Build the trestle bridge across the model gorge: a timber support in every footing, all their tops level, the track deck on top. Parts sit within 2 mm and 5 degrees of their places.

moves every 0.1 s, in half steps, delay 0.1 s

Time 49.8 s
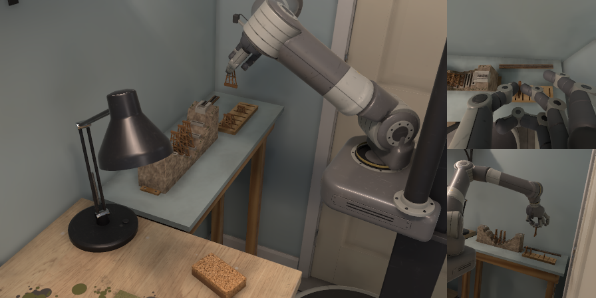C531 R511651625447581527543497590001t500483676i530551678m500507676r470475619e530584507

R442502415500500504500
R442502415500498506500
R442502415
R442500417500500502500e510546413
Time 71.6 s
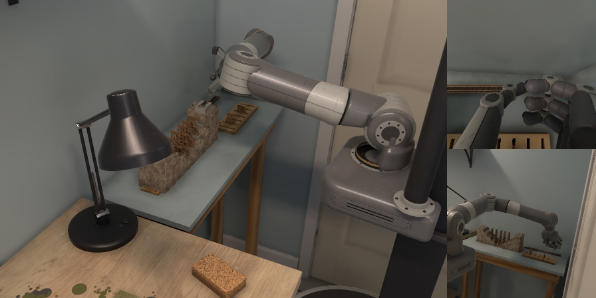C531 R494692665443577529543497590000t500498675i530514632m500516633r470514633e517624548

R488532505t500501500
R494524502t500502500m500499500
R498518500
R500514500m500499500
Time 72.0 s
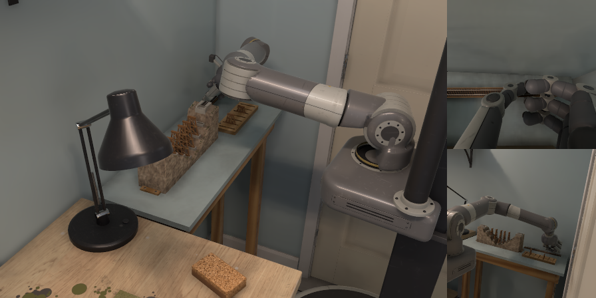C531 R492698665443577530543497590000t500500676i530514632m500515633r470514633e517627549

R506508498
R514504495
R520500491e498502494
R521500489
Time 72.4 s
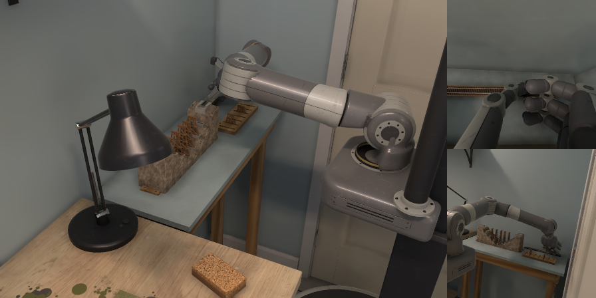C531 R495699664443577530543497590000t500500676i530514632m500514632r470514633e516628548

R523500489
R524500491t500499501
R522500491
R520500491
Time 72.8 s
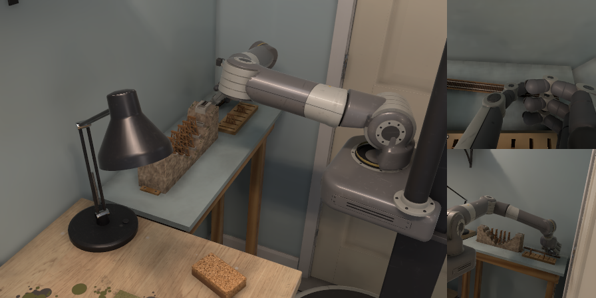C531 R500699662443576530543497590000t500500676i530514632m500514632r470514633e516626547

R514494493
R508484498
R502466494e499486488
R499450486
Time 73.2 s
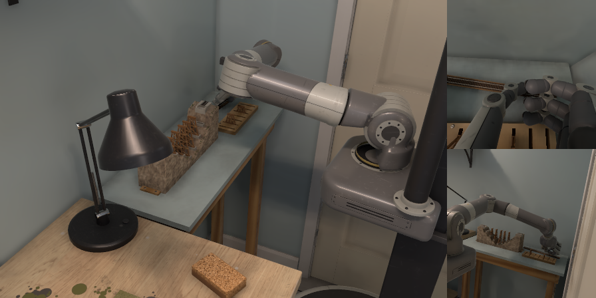C531 R502695661443577530543497590000t500500676i530514632m500514632r470514633e516624546

R501442474t500500499
R502438464
R500442462
R498452466500500500500e500472464
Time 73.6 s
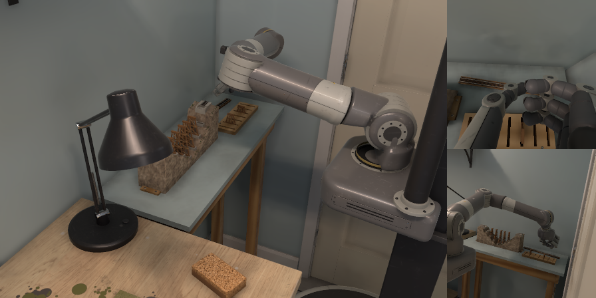C531 R502682653443576530543497590000t500500676i530514632m500514632r470514633e517614538

R501464474
R499474482
R499484490
R500490496
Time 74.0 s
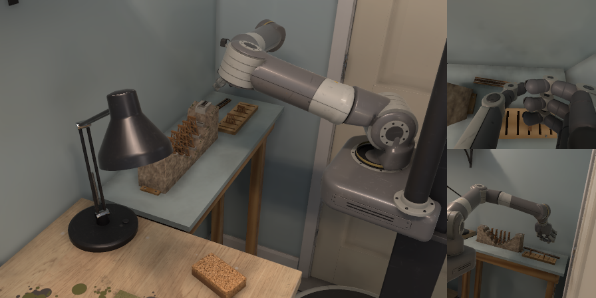C531 R502676649443576530543497590000t500500676i530514632m500514632r470514633e517611533

R500496498
R500498498
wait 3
Rt500496503i500502506m500501505r500502505
Rt500474509i500520529m500512525r500520529
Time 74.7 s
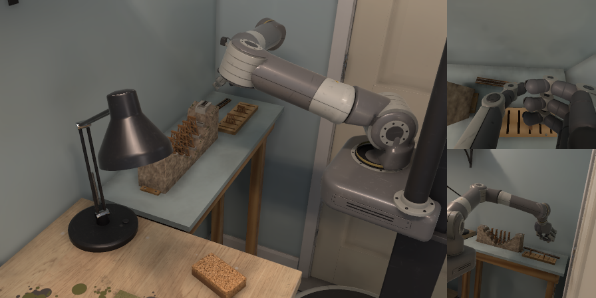C531 R502675649443576530543497590000t500499676i530515633m500515634r470515634e517610533

Rt500444510i500563542m500540544r500563542
Rt500431503i500592525m500560539r500592525
Rt500436494i500586496m500562518r500586496
Rt500457491i500551482
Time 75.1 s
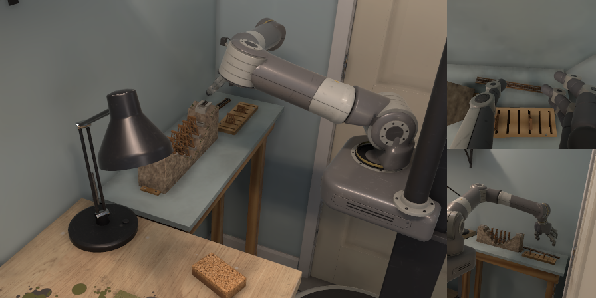C531 R502675649443576530543497590114t500436685i530603671m500573680r470604671e517610533

Rt500472491m500518498r500519487
Ri500508494r500507494
hold
R502500496498508500500t500505499m500491500
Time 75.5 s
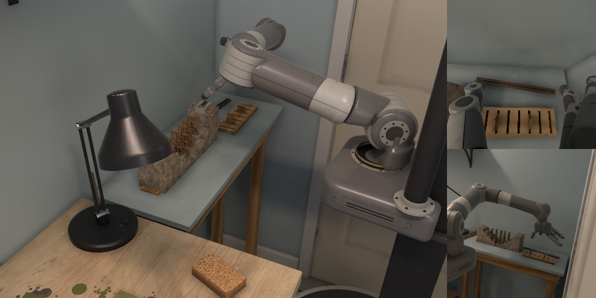C531 R502675649443576530543497590152t500409676i530625657m500591678r470623659e517610533

R505500486494520498500t500510500m500488500
R507498480492528496500t500510499m500489499
R509498480492532496500t500509499m500490499e487530451
R509500484492534496500t500507499m500489499
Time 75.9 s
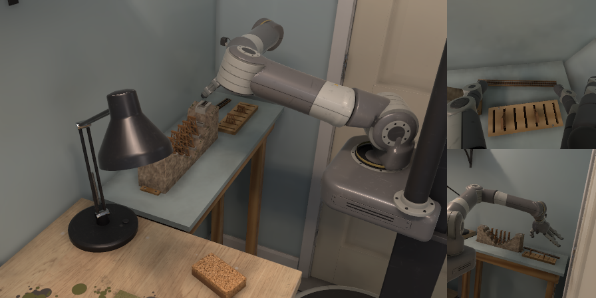C531 R504675645451579536560501580132t500421676i530625657m500576678r470625657e515614524

R507500484492534496500t500507500m500488500
R505500484492532496500t500506500m500488500
R505500486492532496500t500507500m500487500
R505500488492534496500t500508499m500488500
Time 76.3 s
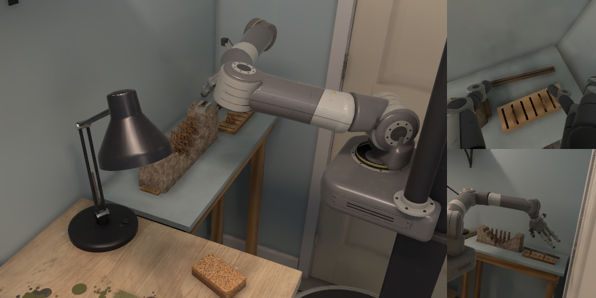C531 R506675642463583542578504562109t500428676i530625657m500561678r470625657e513620516

R505502486492534496500t500508499m500487500e495536472
R505500486492532496500t500508500m500487498
R505500488492532494500t500509500m500488492
R505500488492532496500t500510500m500487486
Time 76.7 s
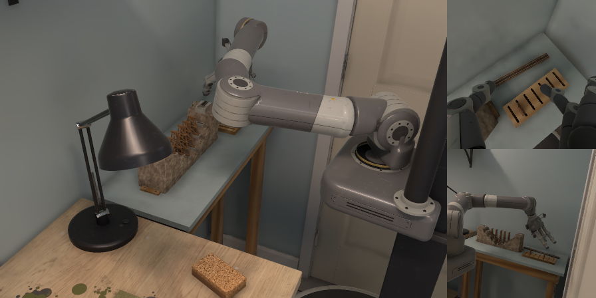C531 R507675639477586545592504539084t500437676i530625657m500545675r470625657e512627511

R503500488492534496500t500510500m500488485
R505500488490534497500t500510500m500489490
R505500488490532497500t500510498m500491496e498520500
R505500488492532496500t500512491m500497499
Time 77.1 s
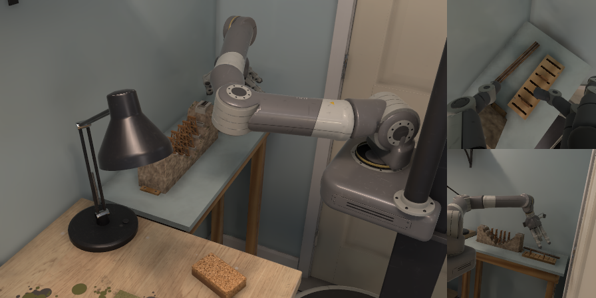C531 R509675636490590543599504514058t500449676i530625657m500530661r470625657e512631509

R505500488492532496500t500512487m500496500
R505500488490532497500t500512485
R507500488490534497500t500511489
R505500488492534496500t500509494
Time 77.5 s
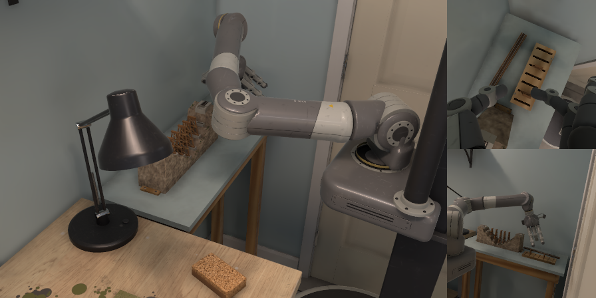C531 R510675633503593537599502488038t500465660i530625657m500527660r470625657e512633511

R507502486492532496500t500506498
R509502484490532497500t500497504i500499501m500494497r500499501
R509504484490532497500t500494503i500499500m500500499r500500499
R509508482492524496500t500502500
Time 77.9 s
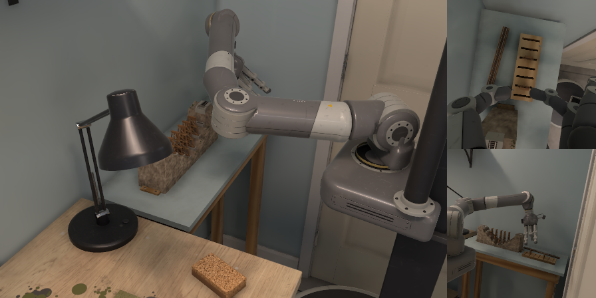C531 R512676629514595529593498463033t500467660i530624657m500523659r470624658e511633513

R511514479496512498500i500501499m500503501e500516492
R509516484i500503497r500503497
R504516492i500503497r500503497
R500512500i500505496r500503497
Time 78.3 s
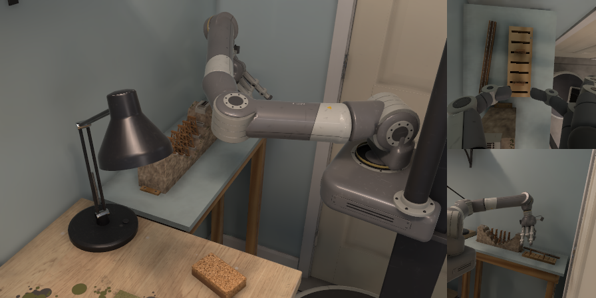C531 R514679626516595527591497458032t500470658i530621661m500526660r470620661e511636512

R500508502
R500504500i500505496r500503497
Ri500503497r500503497
R500502500i500501499r500503497
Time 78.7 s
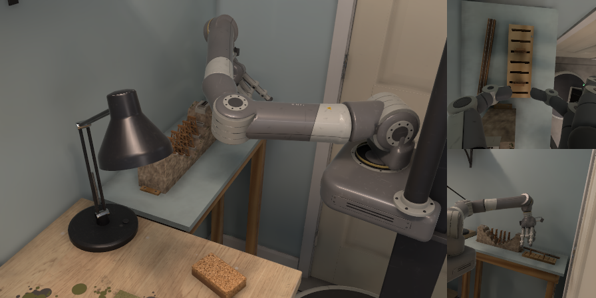C531 R514680626516595527591496458032t500471658i530624657m500526660r470618663e511637512

Rr500503497
Rr500504496
hold
Rr500506495
hold
R498502502
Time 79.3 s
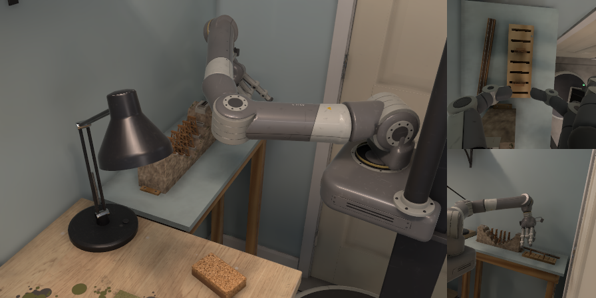C531 R514680626516595527591496458032t500471658i530625657m500526660r470616664e511637512

R498506502r500505496
R498510500r500505496
R500514500r500505496
R500522500r500504496
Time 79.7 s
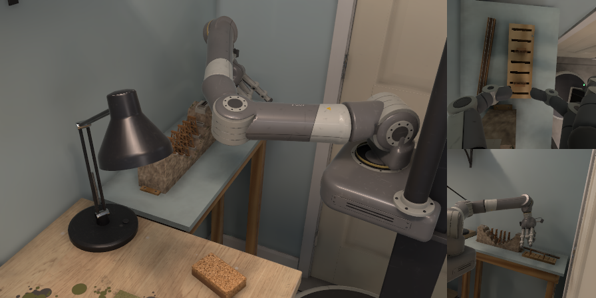C531 R513682626516595527591496458032t500471658i530625657m500526660r470621660e511639512

R500528500
R500532500
R500530500
R502524500
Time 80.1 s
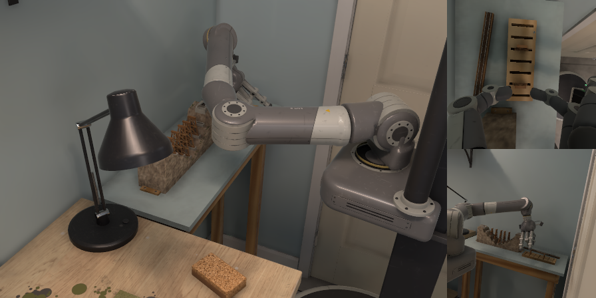C531 R513688626516595527591496458032t500471658i530625657m500526660r470624657e511643511

R502518500
R500512500
R500508500
R500506500
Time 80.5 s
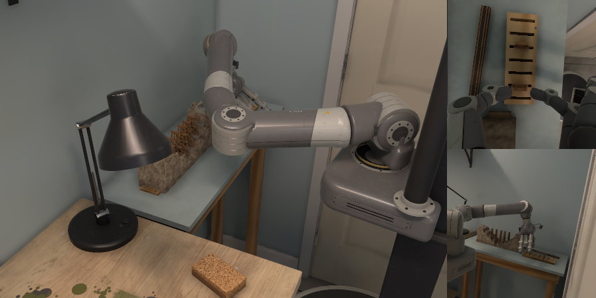C531 R514692626516595527591496458032t500471658i530625657m500526660r470624657e511645511

hold
hold
hold
Rt500505500m500495501
hold
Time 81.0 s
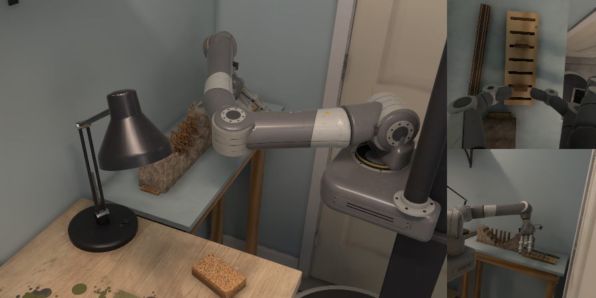C531 R514693626516595527591496458030t500472658i530625657m500525660r470624657e512645511

Rt500505500m500495500
Rt500504500m500494500
Rm500494500
Rt500503500m500495500
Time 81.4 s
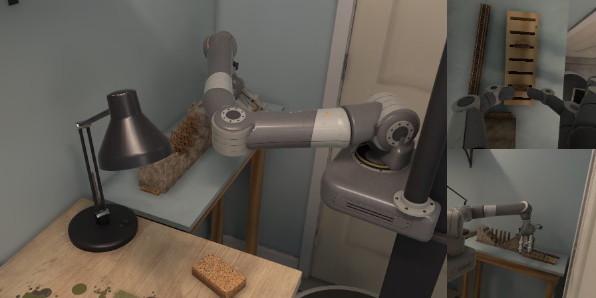C531 R514693626516595527591496458018t500477658i530625657m500518661r470624657e512645511

Rt500499499m500499499
Rt500501498i500499501m500496497r500499501
Rt500503497i500495504m500494496r500494505
Rt500505497i500493506m500492496r500493506
Ri500493506r500492506
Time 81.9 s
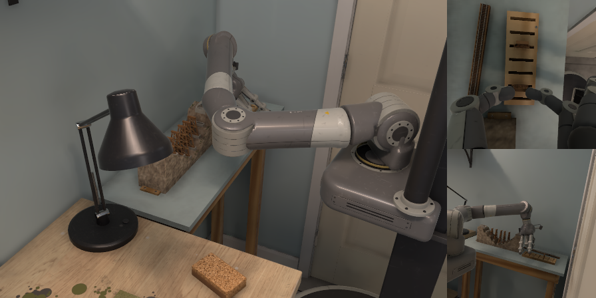C531 R514693626516595527591496458018t500476658i530622660m500517660r470621660e512645511

Ri500492506r500492506
R500494500i500492506r500492506
R500482500i500492506r500492505
R500462500i500492505r500492505
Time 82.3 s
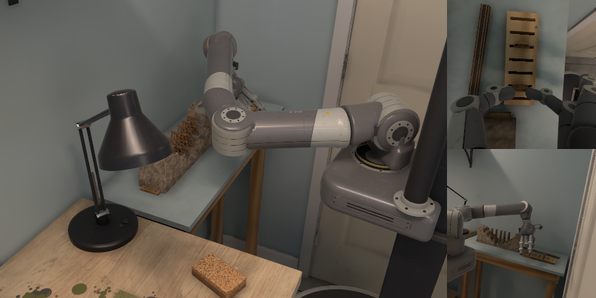C531 R513692626516595527591496458018t500476658i530613667m500517660r470612667e511644511

R500440500i500493504r500492505e498464506
R500422500i500496502r500492505
R500408500i500495503r500492504
R494404492i500494503r500493504
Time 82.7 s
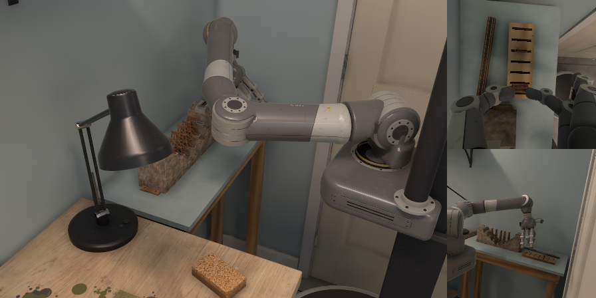C531 R513677626516595527591497458018t500476658i530605672m500517660r470602673e512633512

R485408481r500494503
R470428465502500498500e509464478
R455456448i500496501e506492466
R440480433502502498500e506506454
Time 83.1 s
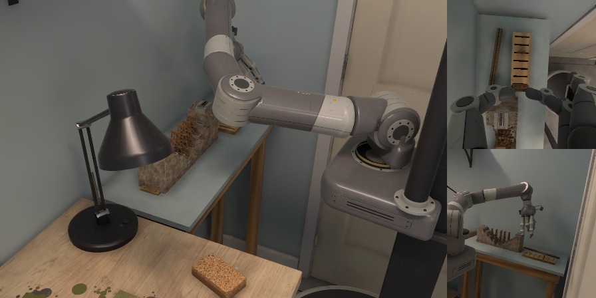C531 R509659620516595528591497458018t500476658i530599675m500517660r470596676e513624507

R434494423i500496501
R434502421
R434504425500500500500
R443514435
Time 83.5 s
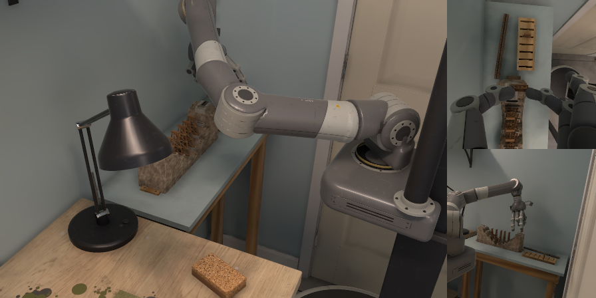C531 R494658604517594529590496457018t500476658i530594676m500517660r470595676e515626496

R457530450
R474544469
R489554487
R496550496e498544496
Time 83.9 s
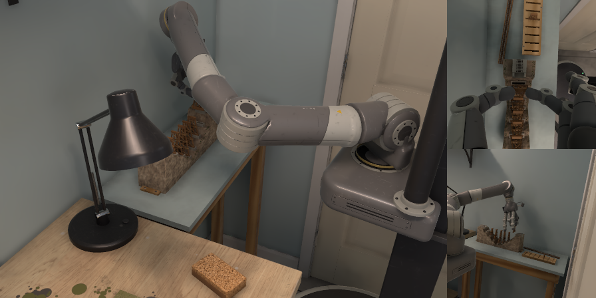C531 R486665594518594529590496457018t500476658i530594676m500517660r470595676e516633490

R500534500e498532500
R502518502
R500510500
R500504500
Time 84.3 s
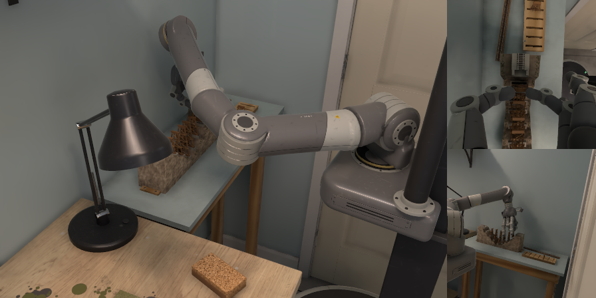C531 R486672594517594529590496457018t500476658i530594676m500517660r470595676e515638490

hold
hold
R500500500
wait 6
R500500502500498500500
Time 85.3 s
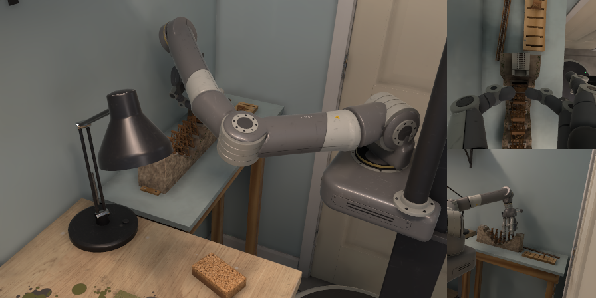C531 R486673594517594528590496457018t500476658i530594676m500517660r470595676e516638490

R502500504
R502500506
R502502506
R500502504
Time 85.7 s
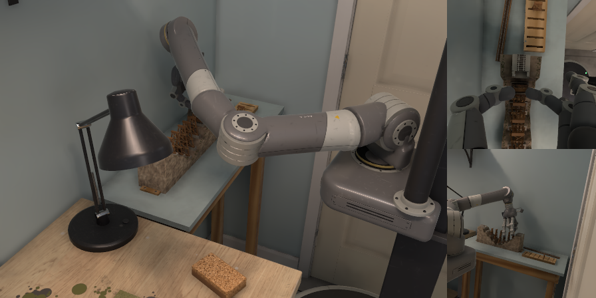C531 R486673595517594529591496458018t500476658i530594676m500517660r470595676e515638491

R500504502
R500504500
R500504500
R500504500
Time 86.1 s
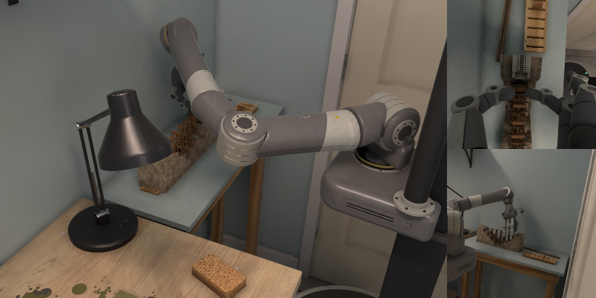C531 R486674595517594529591496458018t500476658i530594676m500517660r470595676e515639491

R500506500
R500506500
R500504500
R500504500
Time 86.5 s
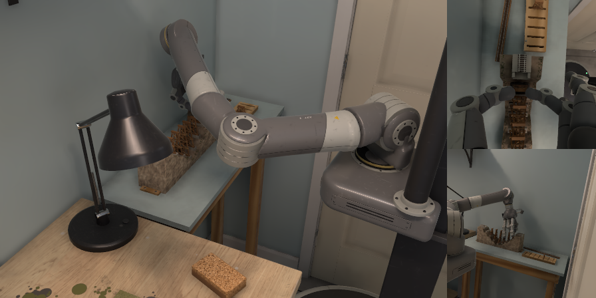C531 R486675595517594529591496458018t500476658i530594676m500517660r470595676e515640491

R500504502
R502504502
hold
R500500500
